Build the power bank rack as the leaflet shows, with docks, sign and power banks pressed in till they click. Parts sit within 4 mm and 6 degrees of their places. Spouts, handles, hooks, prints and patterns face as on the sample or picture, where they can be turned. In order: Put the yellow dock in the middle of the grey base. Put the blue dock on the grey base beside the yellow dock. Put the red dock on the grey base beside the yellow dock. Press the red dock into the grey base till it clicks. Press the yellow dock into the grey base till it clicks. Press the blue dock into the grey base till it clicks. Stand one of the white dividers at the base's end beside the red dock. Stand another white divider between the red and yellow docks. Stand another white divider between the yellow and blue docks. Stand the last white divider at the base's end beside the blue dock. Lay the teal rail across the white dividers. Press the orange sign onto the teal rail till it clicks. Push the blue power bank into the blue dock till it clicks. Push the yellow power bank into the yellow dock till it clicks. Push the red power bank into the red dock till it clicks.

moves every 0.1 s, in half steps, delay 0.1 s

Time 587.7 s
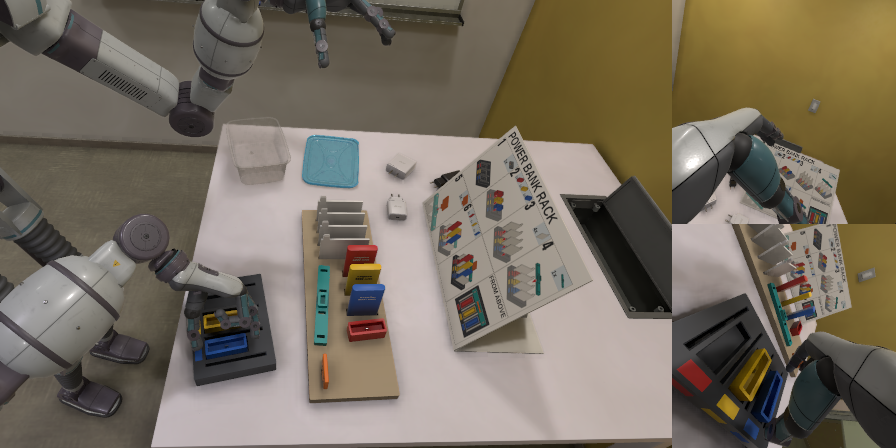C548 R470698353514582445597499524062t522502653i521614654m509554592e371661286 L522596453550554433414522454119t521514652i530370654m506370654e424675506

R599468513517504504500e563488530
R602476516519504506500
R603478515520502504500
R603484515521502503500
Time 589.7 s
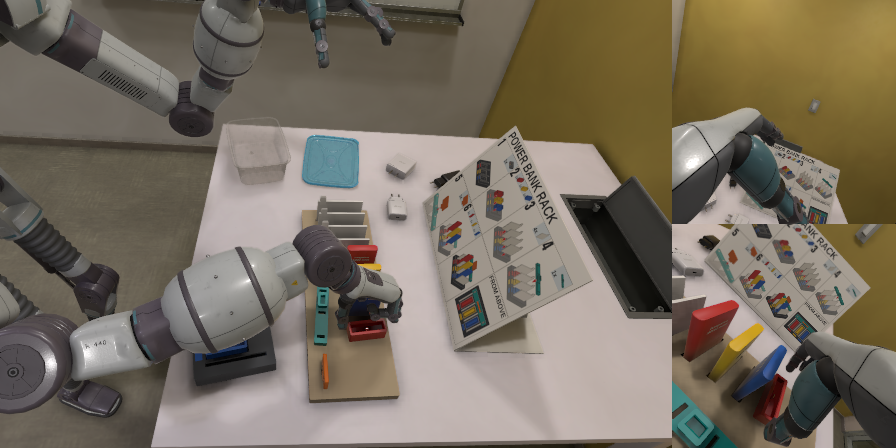C548 R539702364502599486599500516062t522502653i521614654m509554592e409656320 L522596453550554432414522454119t521514652i530370654m506370654e423675506

R499528502
R500516500
hold
hold
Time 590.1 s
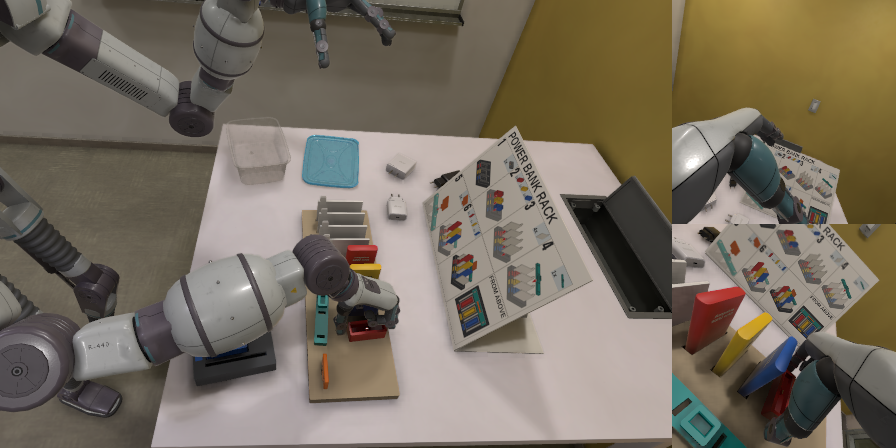C548 R539707364502599486599500516062t522502653i521614654m509554592e409658320 L522596453550554432414522454119t521514652i530370654m506370654e423675506

R500500500
Rt500503500i501498500
Rt500506500i501494500
Ri500494500
Rt500506500i500494500
Rt500505500i500494500
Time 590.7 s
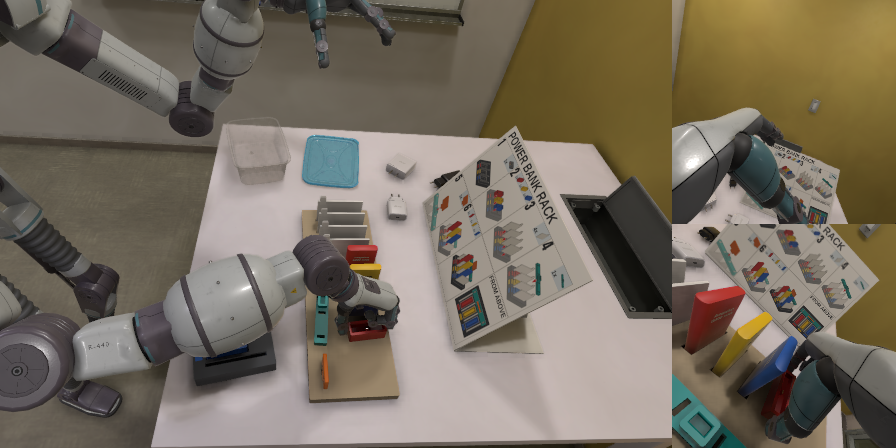C548 R539707364502599486599500516054t522507653i522608654m509554592e409658320 L522596453550554432414522454119t521514652i530370654m506370654e423675506

Rt500501500i500498500
Rt500511500i501488500m500500499
Rt501523499i502477499m500499496
Rt501530497i503471497
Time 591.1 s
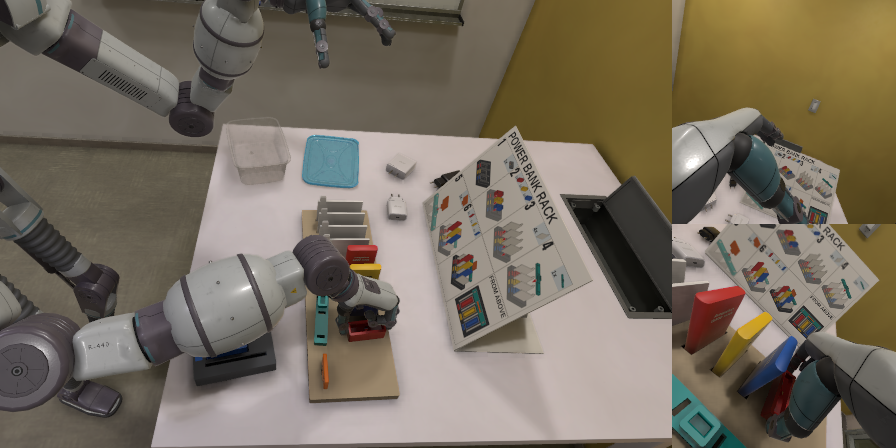C548 R539707364502599486599500516050t522509653i522605655m509554591e409658320 L522596453550554432414522454119t521514652i530370654m506370654e423675506

Rt501527498i502475498m500500496
Rm500500496
Rt501524498i502477498m500500496
R500496500t501522498i502478498m500500496
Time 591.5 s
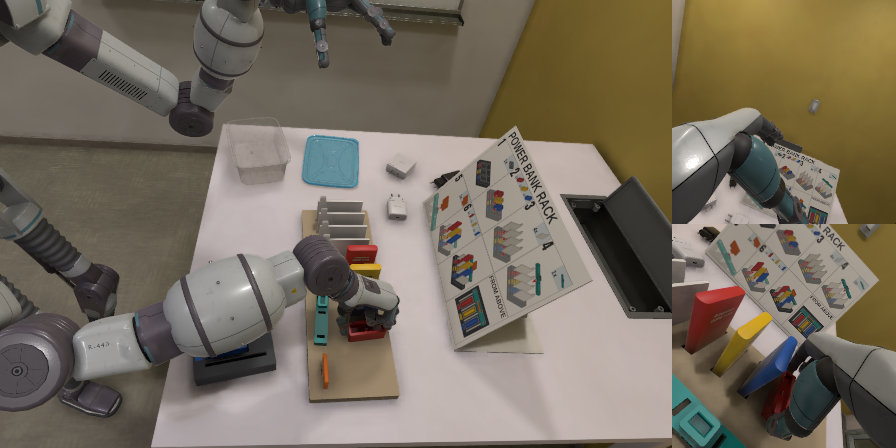C548 R539707364502599486599500516049t521510653i521605655m509554586e409658320 L522596453550554432414522454119t521514652i530370654m506370654e423675506

R500478500i502479499m500500496
R497456500t501520499i502480499m500500496
R483432504i502481499m500500497e501480474
R468420507498500499500t501519499m500501497
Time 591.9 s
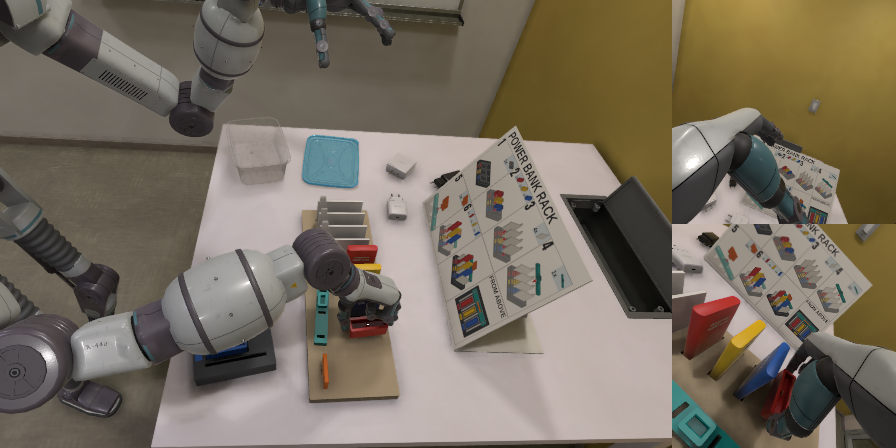C548 R538699365503599486599500516050t521510653i521605655m509554581e409655318 L522596453550554432414522454119t521514652i530370654m506370654e424675506

R454412508498498499500
R444410510498498499500
R433418511498498499500
R425430514498498499500
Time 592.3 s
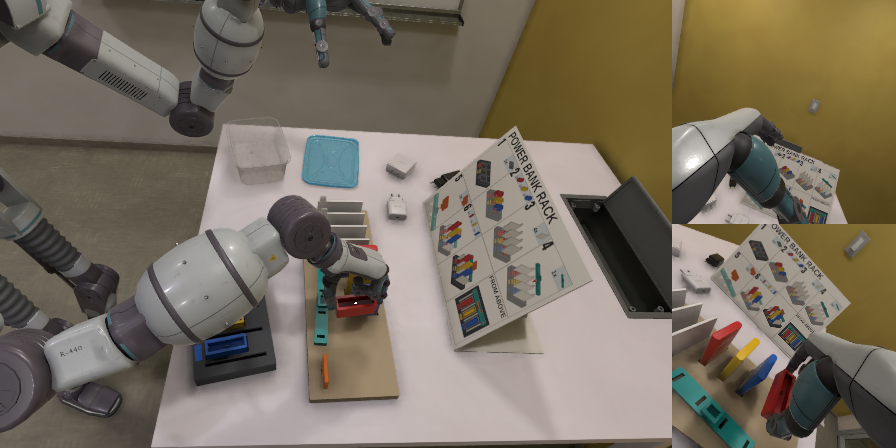C548 R527681367505599485599497517050t521510653i521605655m509555579e405653310 L522596453550554432414522454119t521514652i530370654m506370654e424675506

R410458516497498497500e464504459
R399486519497496497500e454514458
R394512520497496497500e446526462
R397524520497498497500e444530468
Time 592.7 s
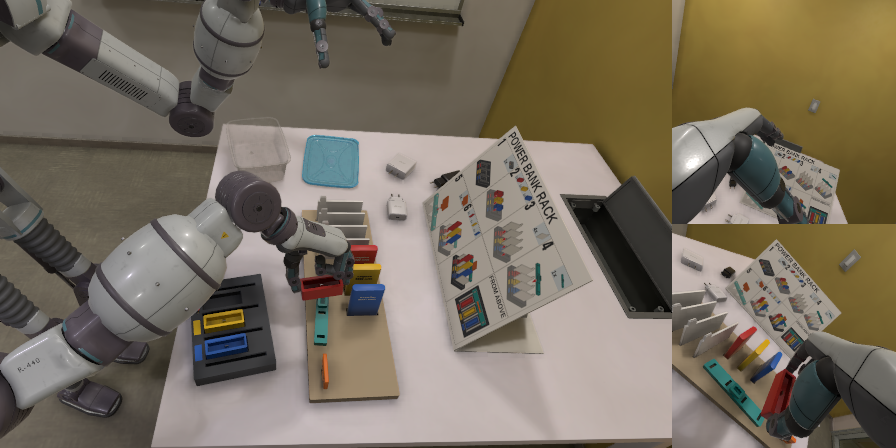C548 R507676371509598483598494519050t521510653i521605655m509555579e396656301 L522596453550554432414522454119t521514652i530370654m506370654e423675506

R397534520496498499500
R398538521497496500500
R399542519498496499500
R401544518497498497500
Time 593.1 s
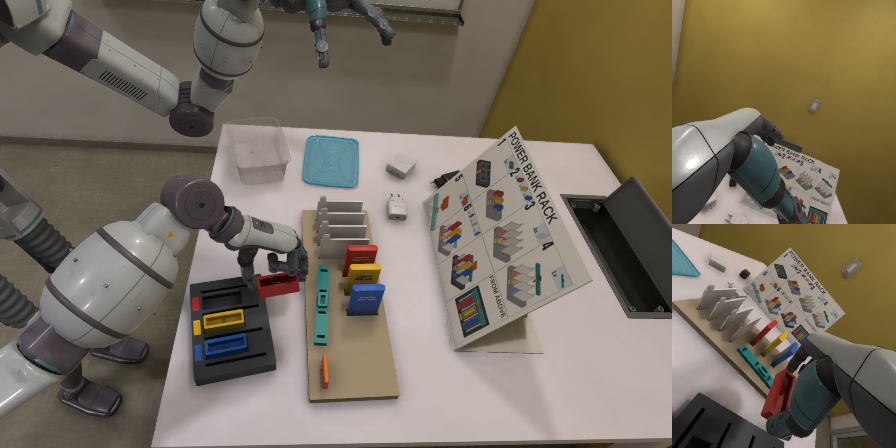C548 R486683375512597481597492522050t521510653i521605655m509555579e382663296 L522596453550554432414522454119t521514652i530370654m506370654e424675506

R402550519497498497500e437526478
R407552520497496497500
R415552517
R426550516498498499500
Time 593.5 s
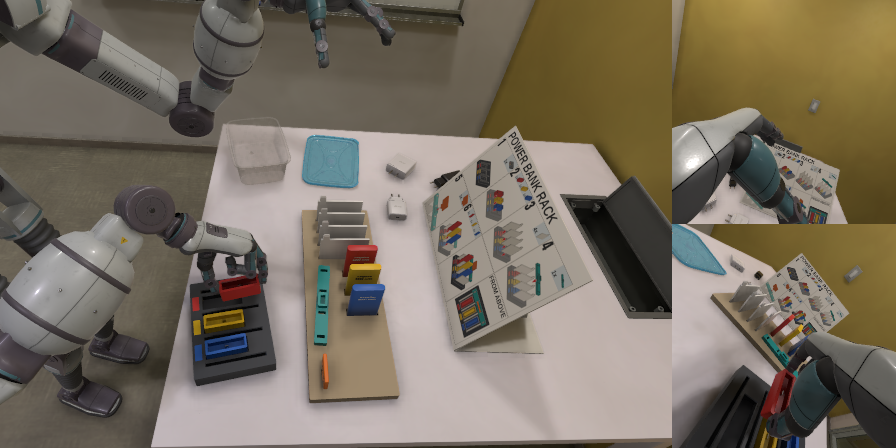C548 R466693379515597479597490524050t521510653i521605655m509555579e369669292 L522596453550554432414522454119t521514652i530370654m506370654e424675506

R453544509
R475536505
R492520501
hold
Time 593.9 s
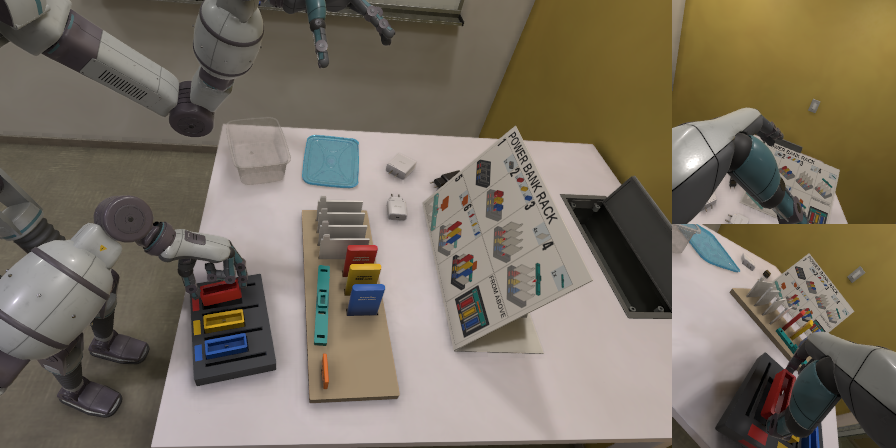C548 R459700380516596479596489524050t521510653i521605655m509555579e362672291 L522596453550554432414522454119t521514652i530370654m506370654e424675506

hold
hold
R502504501498498499500
R504508501496498499500
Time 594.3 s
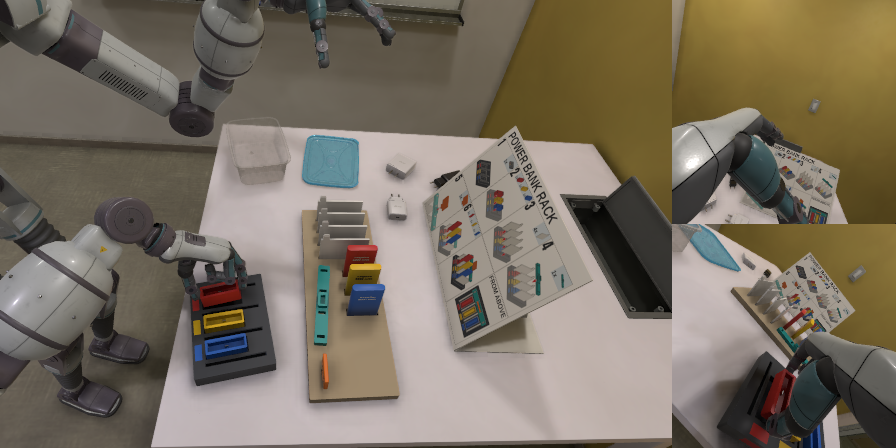C548 R459701380516596479596489525050t521510653i521605655m509555579e362672291 L522596453550554432414522454119t521514652i530370654m506370654e424675506

R503510500
R502508501
R497506503
R498504506
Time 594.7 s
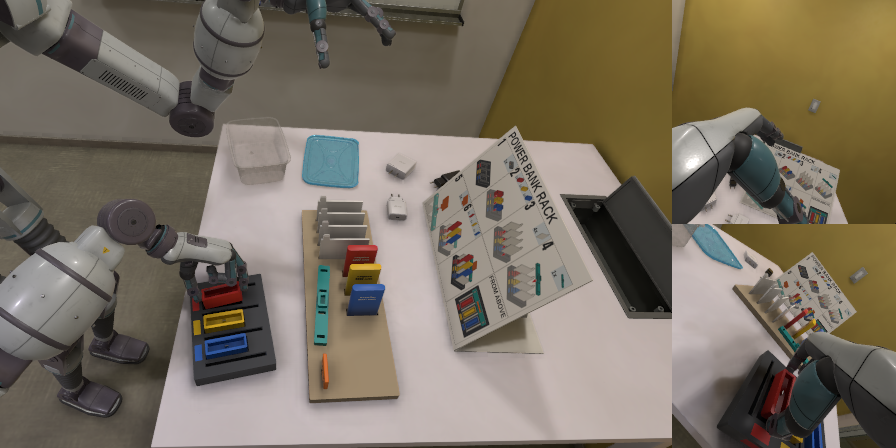C548 R459702380516596477596490525050t521510653i521605655m509555579e362673292 L522596453550554432414522454119t521514652i530370654m506370654e424675506

R496502505501500498500
R497502503503500500500
R497502497507500501500e493492489
R498502493510500503500
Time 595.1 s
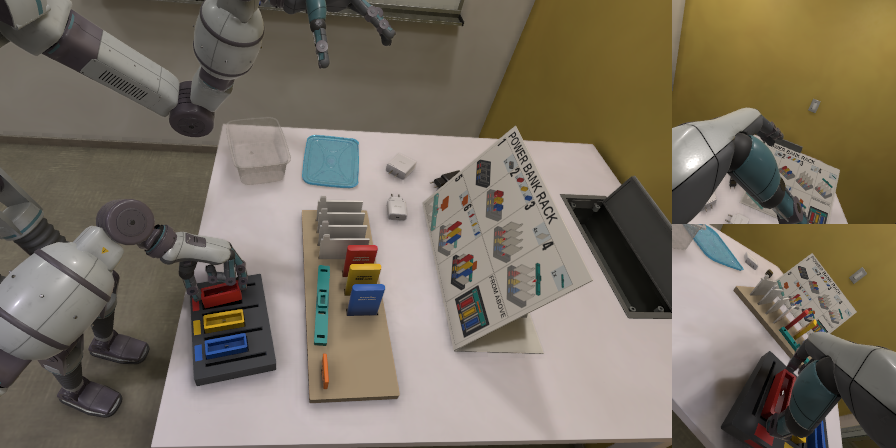C548 R459703381516596479596489525050t521510653i521605655m509555579e362673292 L522596453550554432414522454119t521514652i530370654m506370654e424675506

R498502490513500503500
R501502490513500503500
hold
hold
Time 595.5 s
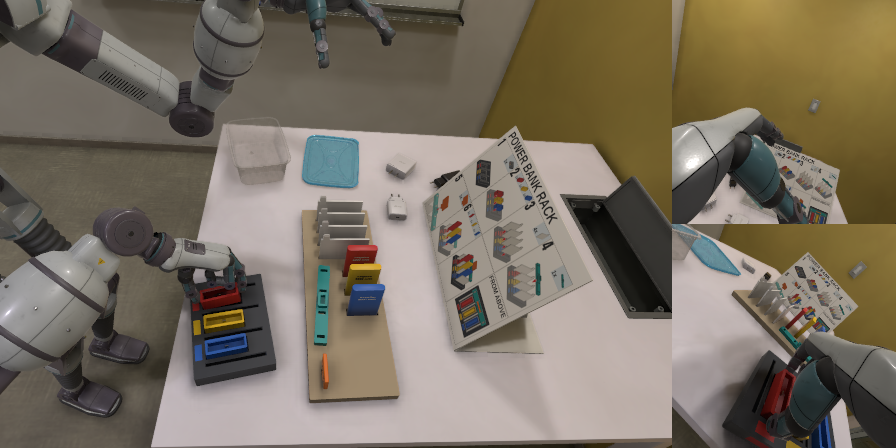C548 R459703380514598487596489524050t521510653i521605655m509555579e359671289 L522596453550554432414522454119t521514652i530370654m506370654e424675506

hold
R501502498499500507500
R501504498500502513500
R504506501499502517500
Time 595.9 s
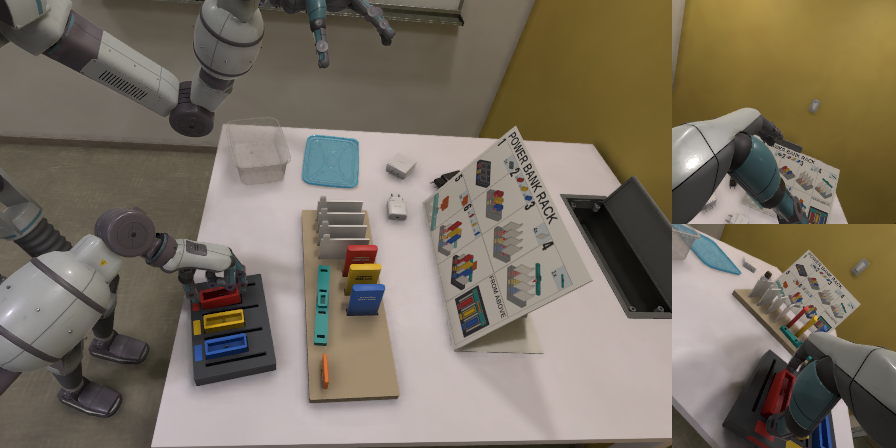C548 R459704380510599487597493524050t522510653i521606655m509555579e361671289 L522596453550554433414522453119t521514652i530370654m506370654e424675506

R503508503497500516500
R503512503
R502514501
R500508500t502520499i502479499m500501500
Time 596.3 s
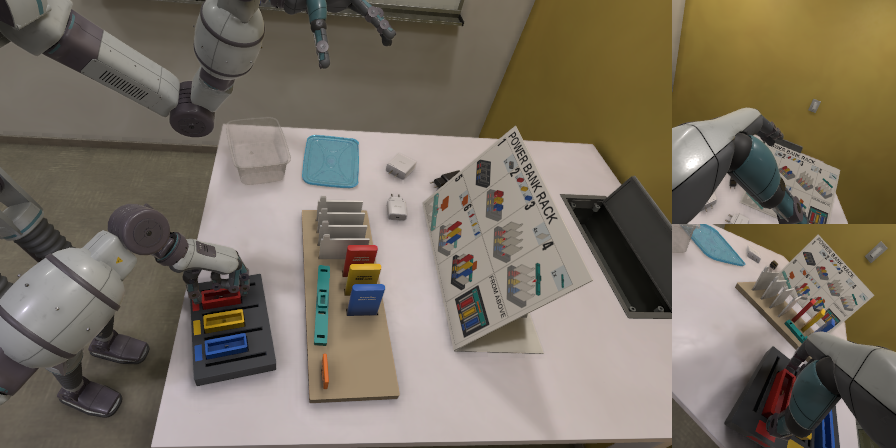C548 R459706380503599485597501524050t521510653i521606655m509555579e364671291 L522596453550554432414522454119t521514652i530370654m506370654e424675506

hold
hold
hold
R500500500t501510500i501489500
Rt500501500i500501500
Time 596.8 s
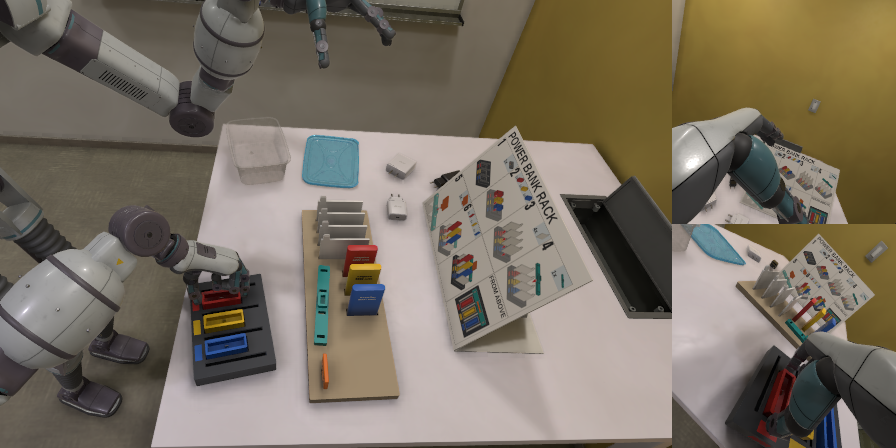C548 R459706380503599486597500524051t522510653i521606655m509556579e364671291 L522596453550554432414522454119t521514652i530370654m506370654e424675506

Rt500499500
hold
Rt500499500i501500500
Rt500499500i500501500
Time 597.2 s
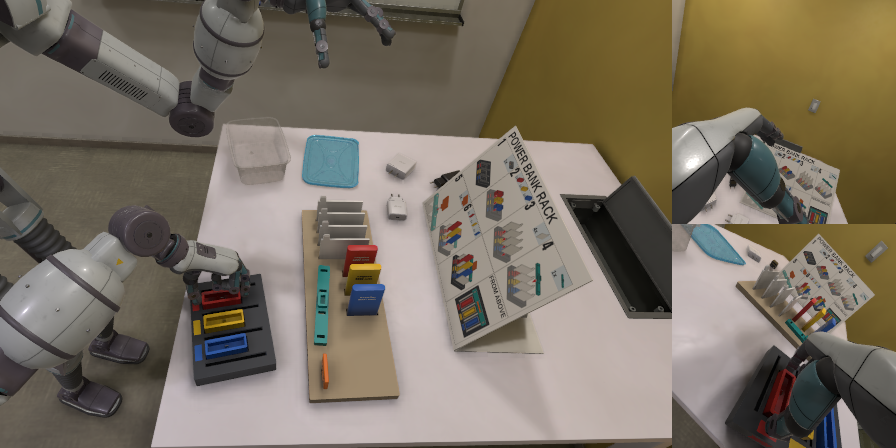C548 R459706380503599486597500524054t522508653i521608655m509556579e364671291 L522596453550554432414522454119t521514652i530370654m506370654e424675506

Rt500495500i500505500m500500501
Rt500493500i500507500m500499506
Rt499495500i500504500m500498509
Rm500498509
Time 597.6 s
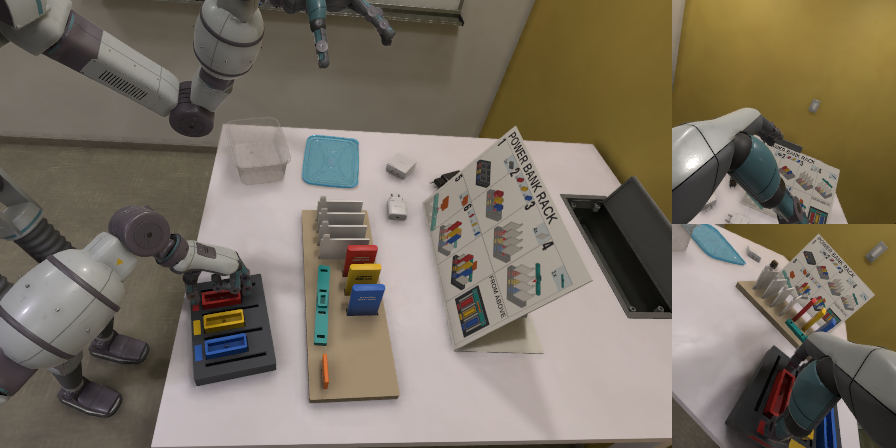C548 R459706380503599486597500524062t522502653i521614655m509554584e364671291 L522596453550554432414522454119t521514652i530370654m506370654e424675506

Rm500500507
Rm500501505
Rt500501500
hold
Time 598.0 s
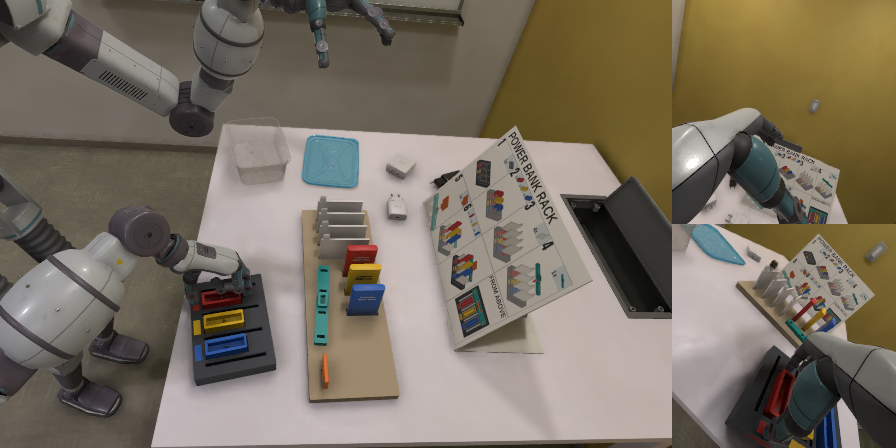C548 R459706380503599486597500524062t521502653i521614655m509555592e364671291 L522596453550554432414522454119t521514652i530370654m506370654e424675506

R500484500
R500454500
R500432500
R499432502e528478495
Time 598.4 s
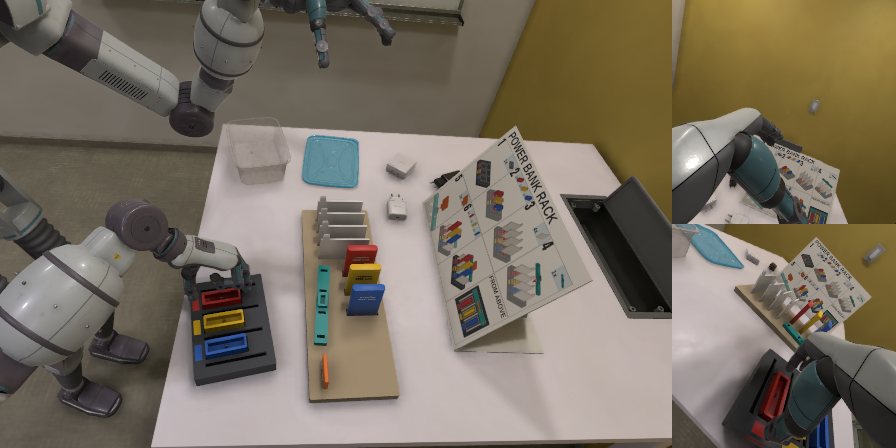C548 R459698380503599486597500524062t521502653i521614655m509555592e366669291 L522596453550554432414522454119t521514652i530370654m506370654e424675506

R499450502
hold
R500496500
hold
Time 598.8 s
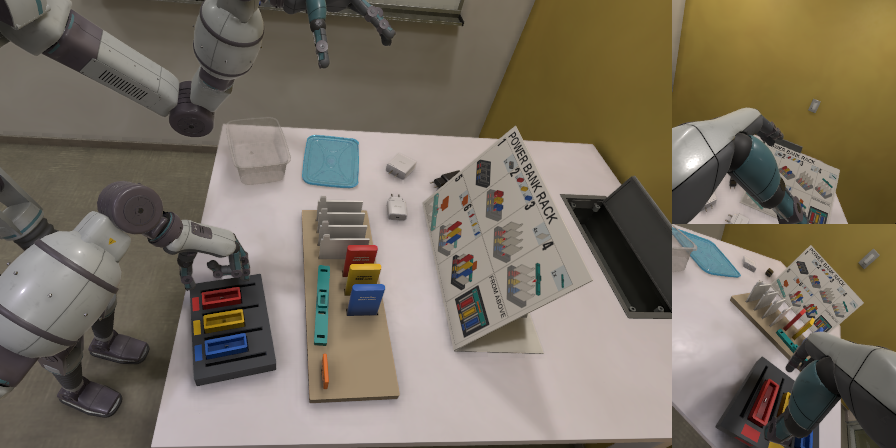C548 R459692380503599486597500523062t521502653i521614655m509555592e369667290 L522596453550554432414522454119t521514652i530370654m506370654e423675506

hold
Rt500499500i500501500m500500501
Rt500496500i503505500m499501514
Rt500490500i507511500m498511538
Rt500487499i508512500m499546556
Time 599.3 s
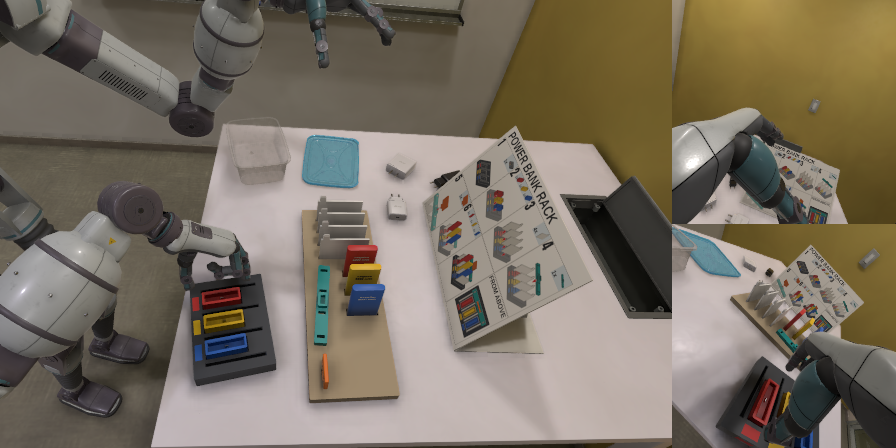C548 R459692380503599486597500523070t521497653i525620655m508555610e369667290 L522596453550554432414522454119t521514652i530370654m506370654e424675506

Rt500489498i508510499m501571544
Ri506505499m502562521
Rm502529502
Rm501511499
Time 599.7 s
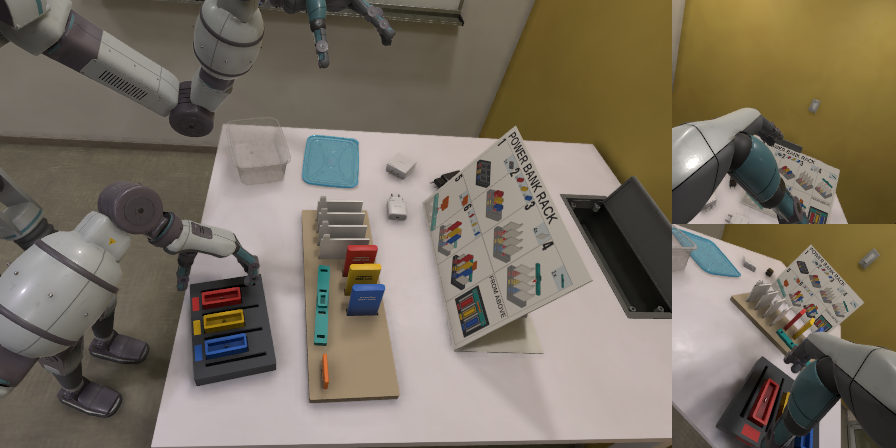C548 R459692380503599486597500523119t521487652i533629654m509626655e369667290 L522596453550554432414522454119t521514652i530370654m506370654e424675506

hold
R498502499t500508502i500498500m500497500
R485510495503500500500t500511502i500495500m500491500
R471518491507500501500t500513501i500493500m500489500
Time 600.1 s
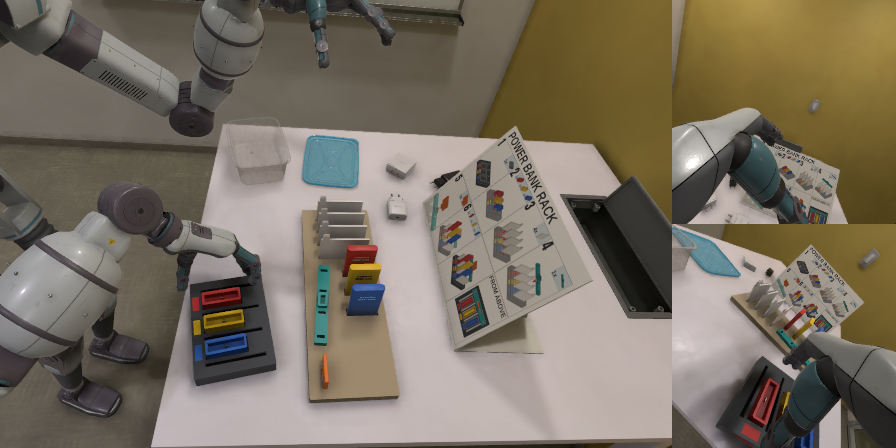C548 R458693380503599486597500523110t521493653i533622656m509625654e368667289 L522596453550554432414522454119t521514652i530370654m506370654e424675506

R458528485512500502500t500512500i500494498m500489500
R453530481513500503500t500504500m500490500
R458528485512500502500t500503500i501495499m500495500
R471520491507500501500t500502500m500496500
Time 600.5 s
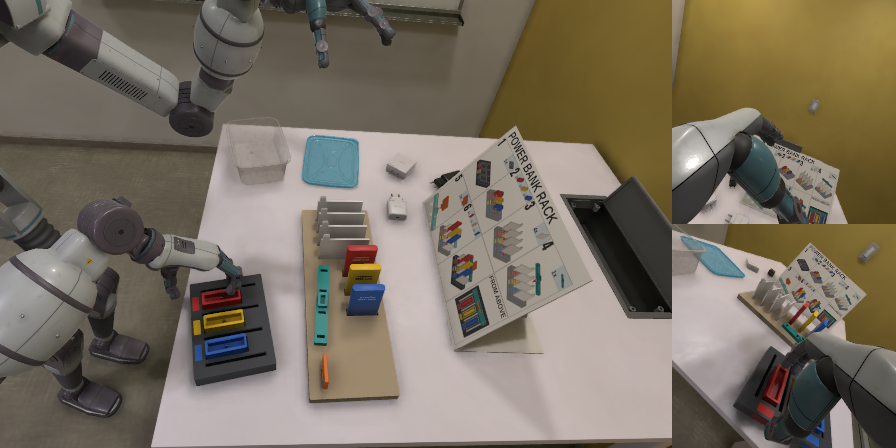C548 R449698377502600494597500524091t521502653i533615654m509613654e355667284 L522596453550554432414522454119t521514652i530370654m506370654e424675506

R485512495504500501500t500501500i500498500m500499500
Rt500505500i500497500m500497500
Rt500501500i500499500m500499500
Rt500503500i500498500m500498500
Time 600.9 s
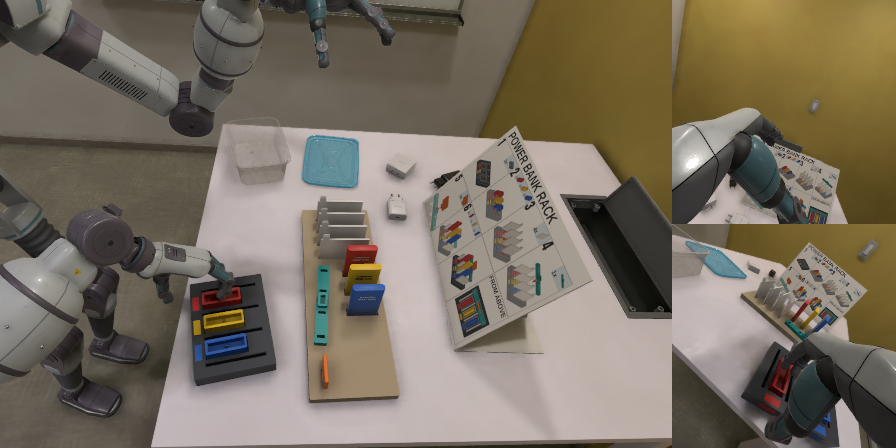C548 R447700376501600496597500524085t521506653i534611655m509610654e352667282 L522596453550554432414522454119t521514652i530370654m506370654e424675506

R500500500t500499500i500499500m500501500
R500508500499500502500
R500518500m500501500
R500526500
R500528500
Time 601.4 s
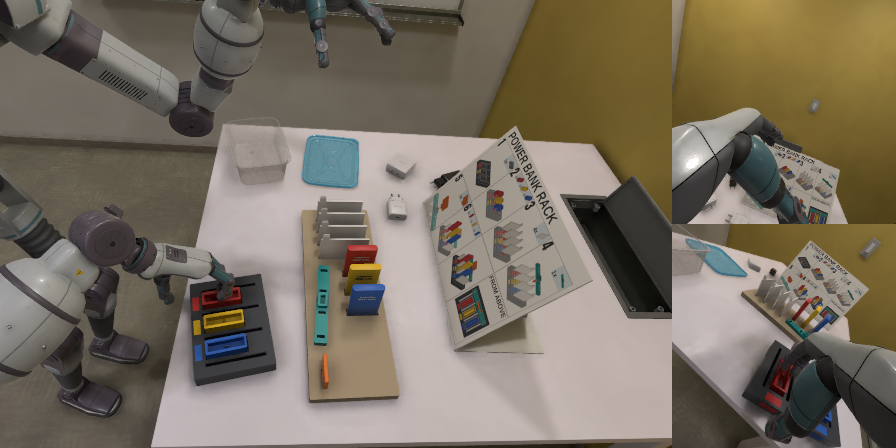C548 R447702376501600496597500524085t521506653i534611654m509611654e352668283 L522596453550554432414522454119t521514652i530370654m506370654e424675506

R498528499
R498534499e496502499
R498534499
Ri501501501
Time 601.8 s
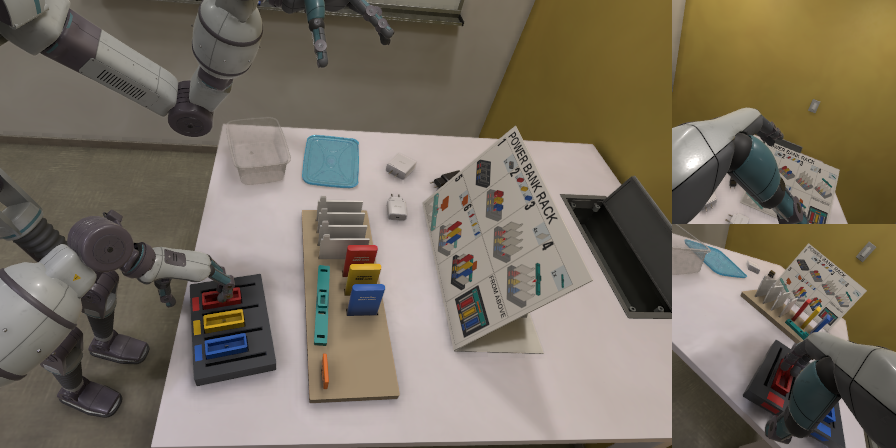C548 R447704377505600497597496524084t521506653i533610654m509610654e349667282 L521596453550554432414522454119t521514652i530370654m506370654e423675506

Rm501501501
hold
R500532500i501502501
R501536498
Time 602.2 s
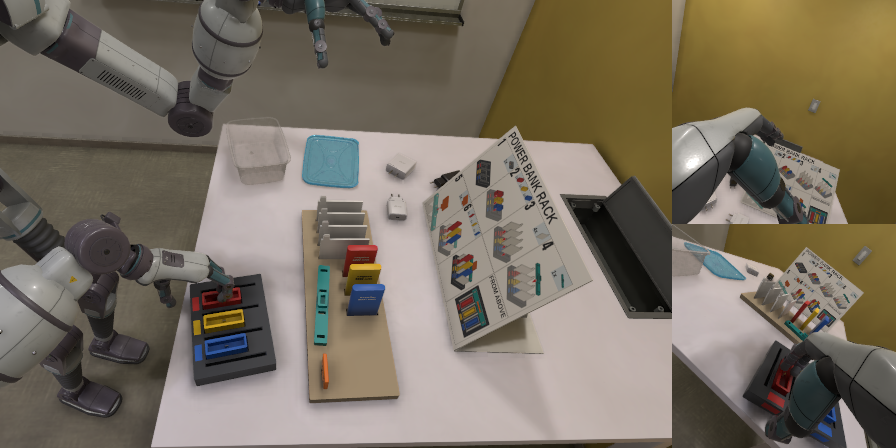C548 R447704377507600498597494524084t521506653i533610655m509610654e348668282 L521596453550554432414522454119t521514652i530370654m506370654e423675506

R501538498m501501501
R501540498i501503500m501502501
Ri502503500
Ri502504500
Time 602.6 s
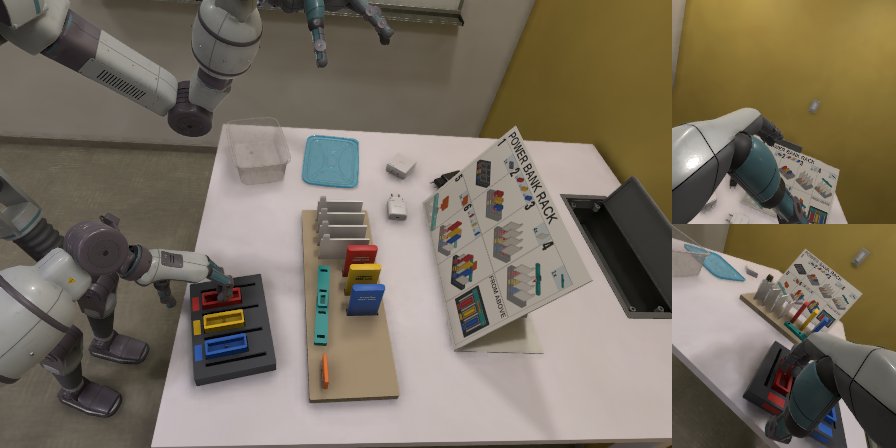C548 R447704377508600498597493524084t521505653i533609655m509610654e348668282 L521596453550554432414522454119t521514652i530370654m506370654e423675506

Rm501502502
R501532498t500501500i501499500m501499501
R500506500t500505500i501495500m500495501
R504480495t500508500i500494500
R515476473t500505500m500495500
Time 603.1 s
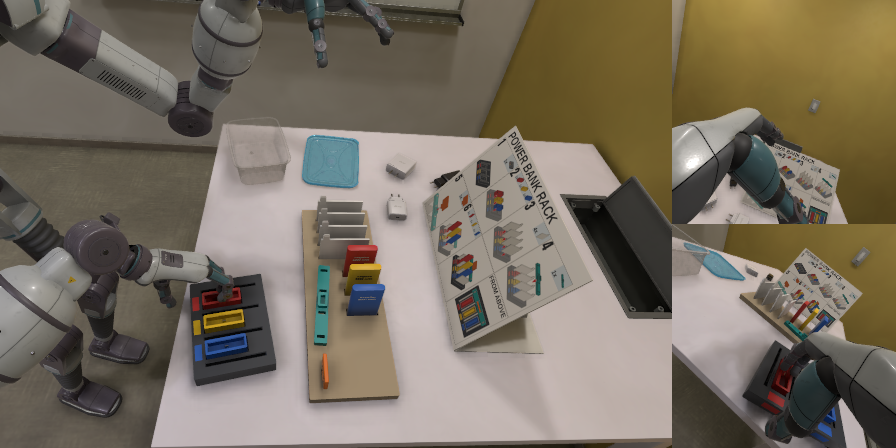C548 R447703377505600497597496523080t521508653i534607654m509609655e350668282 L522596453550554433414522453119t521514652i530370654m506370654e424675506

R524482447t500504500i500495500m500496500
R525494437t500499500i500499500m500499500
R522500443t500507500i500496500m500496499
R514508465t500501500i500499500m500498500
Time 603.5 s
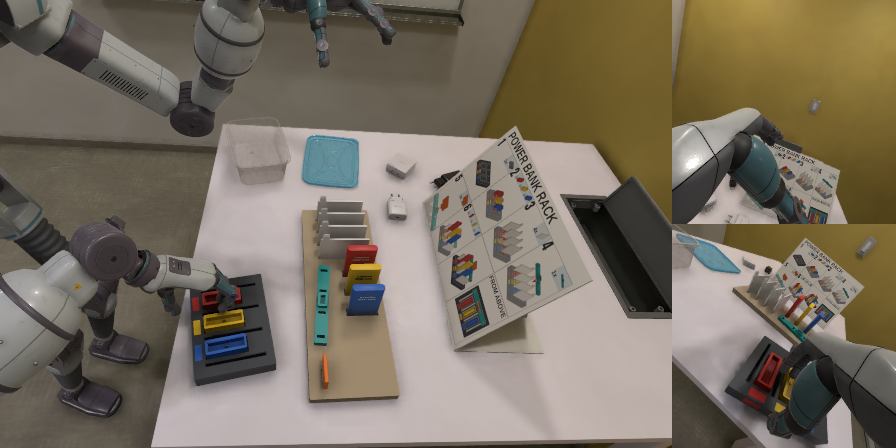C548 R452700366501600496597500524071t522512653i534602654m509604655e350661277 L522595453550554432414522454119t521514652i530370654m506370654e424675506

R506518490m500499500
R500526500t500508500i500495500m500495500
R499532502t500501500i500500501m500498500
R497536500i500501500
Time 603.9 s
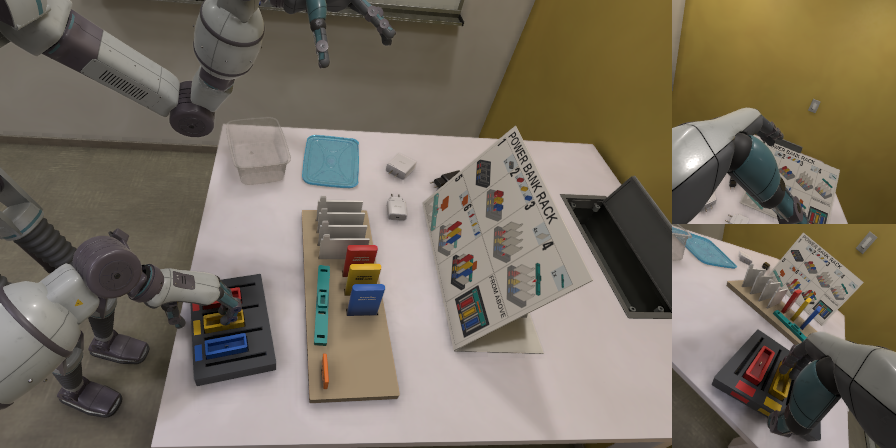C548 R453703363501600496597500524061t522518653i534599654m509600654e348661276 L522596453550554432414522454119t521514652i530370654m506370654e424675506

R496544499
R497546497i501503501m500501500
Ri501504501
hold
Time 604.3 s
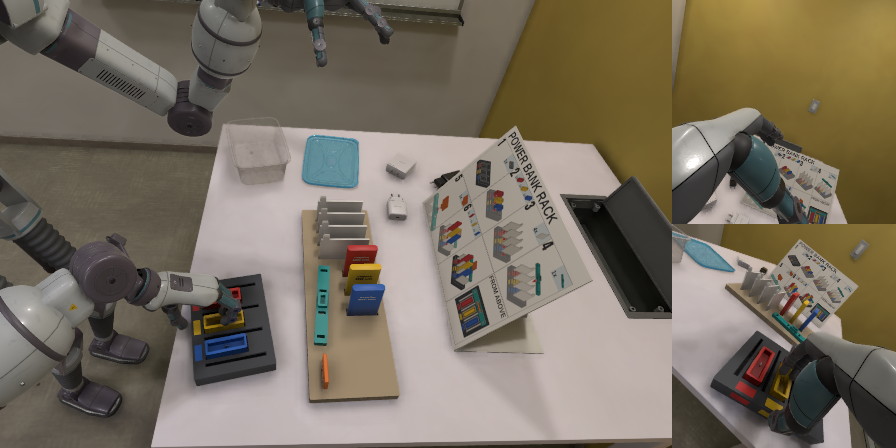C548 R453704363506600498597495524063t521516653i533598653m509600654e345662276 L521596453550554432414522454119t521514652i530370654m506370654e423675506

Ri501505502m500502501
R497536497t500502500i501501502m500500501
R497508497t500505500i501496501m500496501e524492500
R500482494
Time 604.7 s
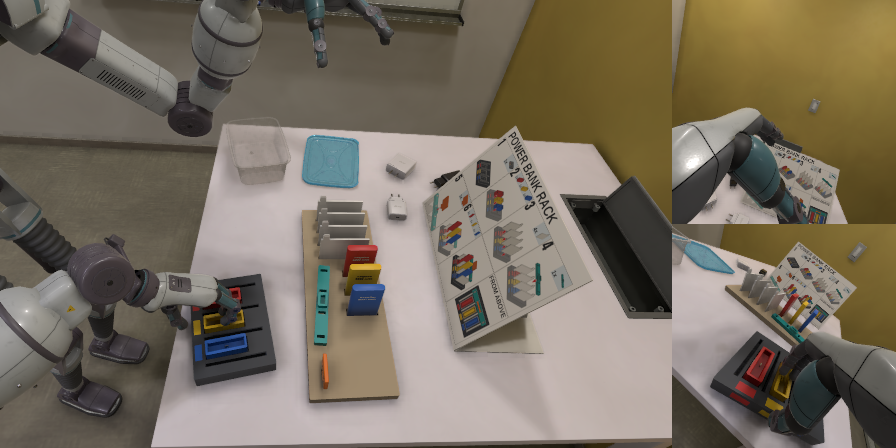C548 R453703363506600498597494524063t521517653i533599654m509600654e346661276 L521596453550554432414522454119t521514652i530370654m506370654e423675506

R513478472t500505500i501495500m500495500
R523482449t500499500i500501500m500499500
R522494437t500505499i500498500m500497499
R521498442t500501500i500499500m500499500
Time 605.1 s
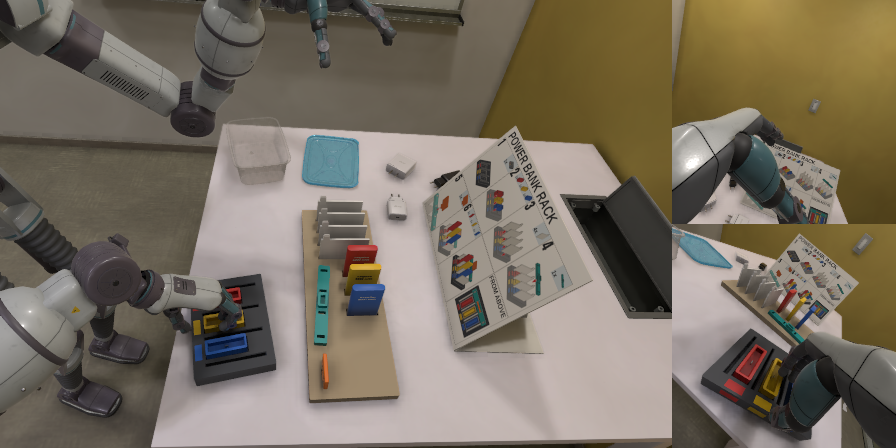C548 R456700356501600496597500524055t521520653i534596654m509595654e347656272 L522596453550554432414522454119t521514652i530370654m506370654e424675506

R516506463t500503500m500499500
R505518488t500508499i499496499m500496499
R500528500t500501500i500499500m500499500
R499532502t500498500
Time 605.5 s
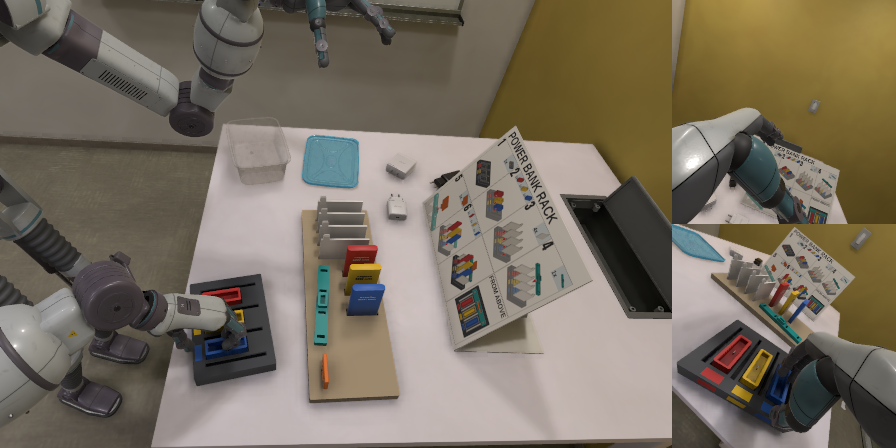C548 R458702349500600496597501524045t522527653i533592654m509592654e346655271 L522596453550554432414522454119t521514652i530370654m506370654e424675506

R497534500
R496542499
R496544499i501504502
Ri501505502
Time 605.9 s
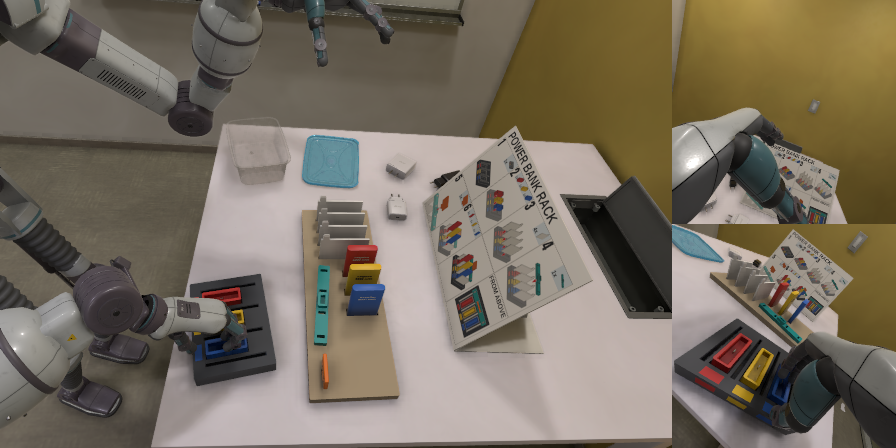C548 R459703350504600497597496524047t521523653i533590653m509592654e344655271 L521595453550554432414522454119t521514652i530370654m506370654e423675506

Ri501506502m500502501
Ri501507503
R494538500t500502500i501504502m500500501
R496518499495500509500t500505500i501499502m500496501
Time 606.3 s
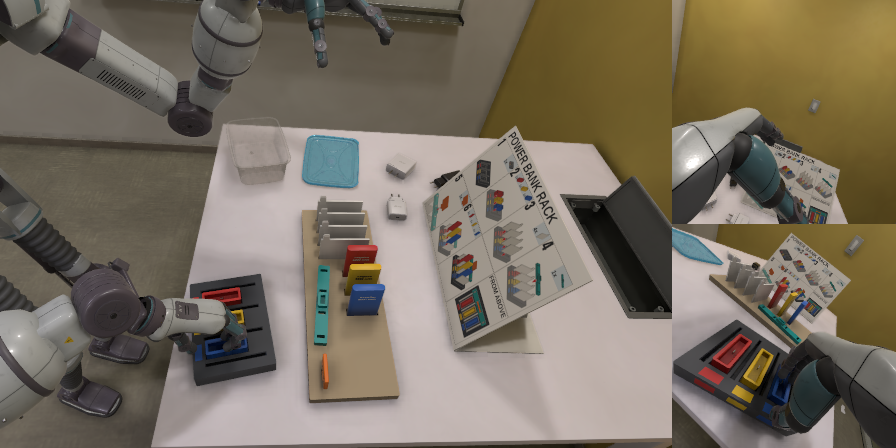C548 R459703350506600498597495523048t521523653i533589653m509592654e343655271 L521596453550554432414522454119t521514652i530370654m506370654e423675506

R499494502496498507500t500508500i501495501m500492500
R510462513497494503500t500510500i501491501m500489500e528486498
R522430529497490497500t500511500i500488500m500489500
R537430555493480496500t500501500i500499500m500499500
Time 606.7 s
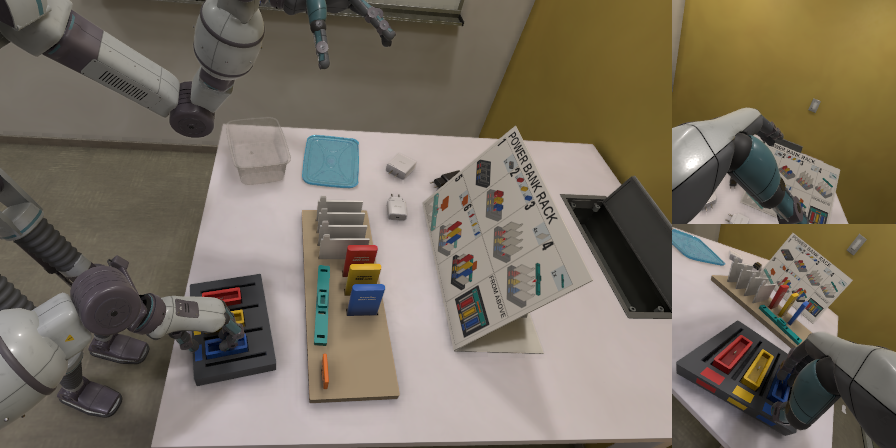C548 R460698351505600497596496526031t522532653i534583655m509583654e348653271 L522596453550554433414522454119t521514652i530370654m506370654e424675506

R547454577490468497500t501511497i499494498m500495498
R555468589488464495500t500499500i500497500m500498500
R558472589488464495500t500501501m500496501
R557474591490464494500t499499502
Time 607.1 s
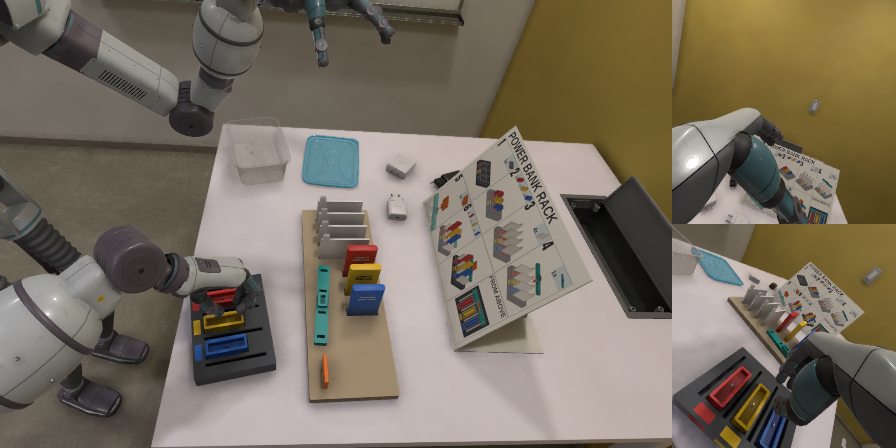C548 R471688367510599492588495547020t522538652i533578654m509578654e368656280 L522596453550554433414522453119t521514652i530370654m506370654e424675506

R555476589491462492500t500503499i500497499m500498499
R555478589491462492500t501514496i499493498m500493497e588490551
R557480591494464492500t500501500i500501500m501500500e586486553
R557484591494464492500i500503501m500502501
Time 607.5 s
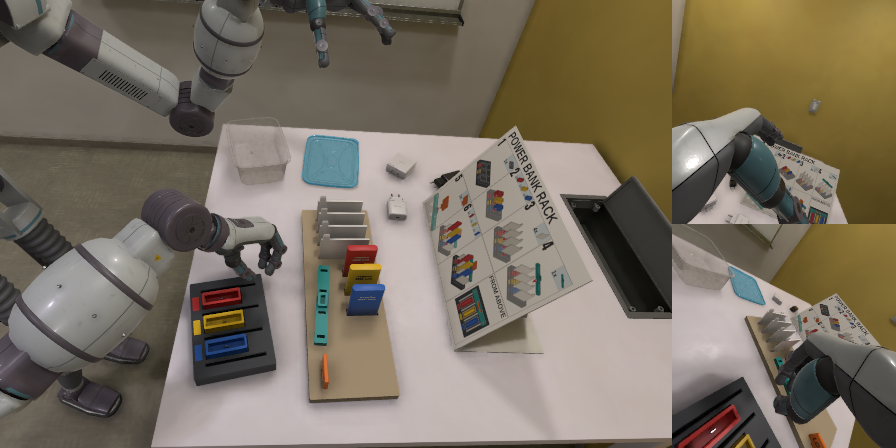C548 R483682386518598488572496569008t522545651i533573653m509573653e387654291 L522595453550554433414522453119t521514652i530370654m506370654e424675506

R557488591492462491500
R558486589493462489500
R557488588496464489500
R555492589496464489500
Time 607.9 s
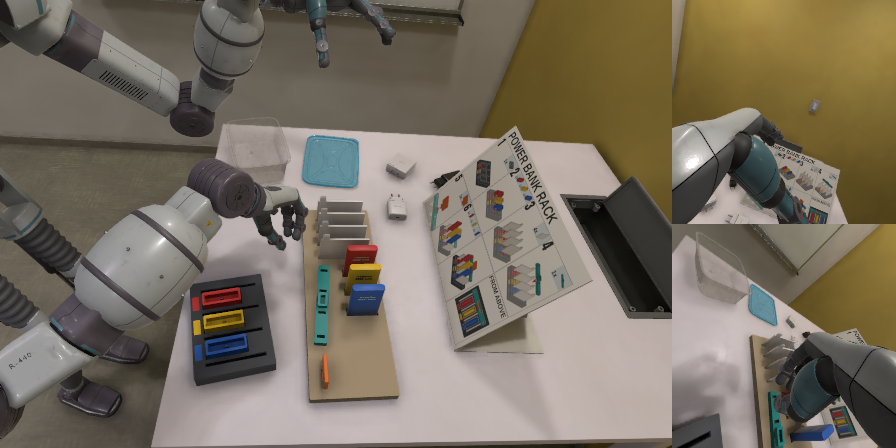C548 R496679405527596489550496587017t521540653i533577655m509577654e403651304 L522596453550554433414522453119t521514652i530370654m506370654e424675506

R555496589498462487500
R558500589498462487500
R558508586498464487500
R557516588498464487500
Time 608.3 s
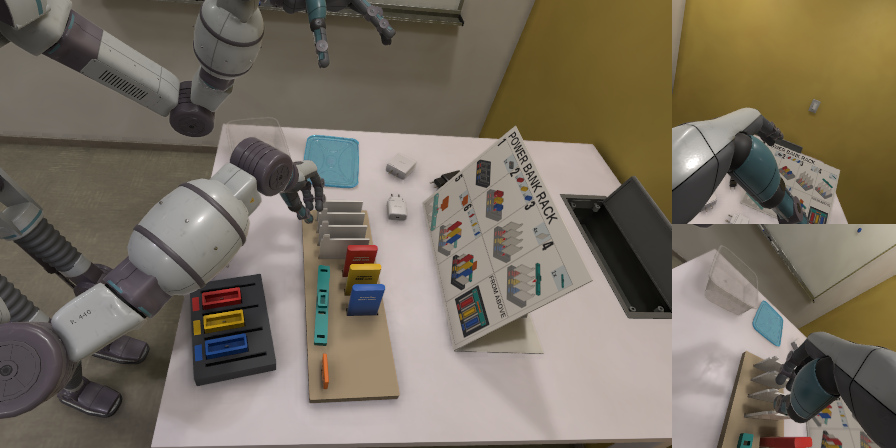C548 R509678424537593495524496597017t521540653i533577655m509577654e416647320 L522596453550554433414522453119t521514652i530370654m506370654e424675506

R554526585500464487500
R552530578500466487500
R545534567501470490500e528494572
R530534544501480493500
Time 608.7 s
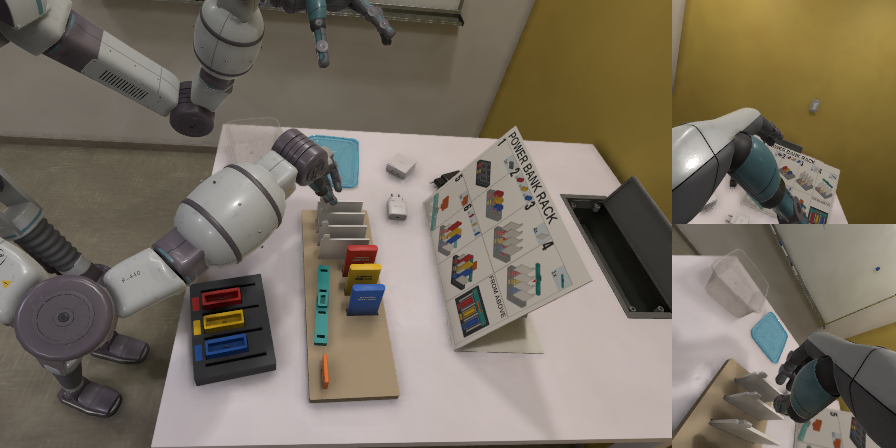C548 R521684442545589504498496600017t521540653i533577655m509577654e424645337 L522596453550554433414522453119t521514652i530370654m506370654e424675506

R516532521501490496500
R505522507
hold
hold
